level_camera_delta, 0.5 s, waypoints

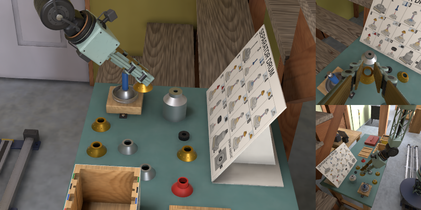R -19 794 1216, 63 72 27, 40 -1 -92, 30. Camera 971, 2 60 80, 100 -3 0

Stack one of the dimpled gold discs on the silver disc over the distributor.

R448474582501494500470
